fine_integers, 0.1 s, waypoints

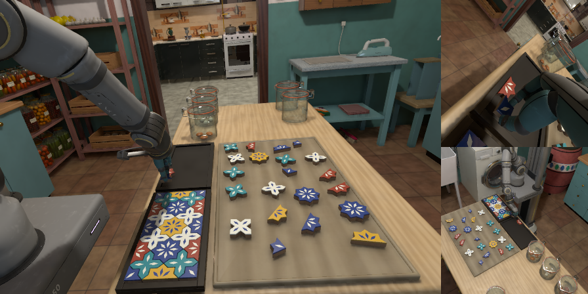R 300 305 834, 0 2 -100, -2 100 2, 10, tips 14 23 104, 13 54 105, 5 38 52. Base. Camera 492 -325 1223, -4 90 -44, 100 1 -8
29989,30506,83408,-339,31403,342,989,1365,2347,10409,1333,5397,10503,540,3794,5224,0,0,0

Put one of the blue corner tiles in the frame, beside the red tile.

29159,31426,83036,-136,31408,404,0,1403,3253,10166,1465,4507,10262,540,3796,5215,-5,-85,1
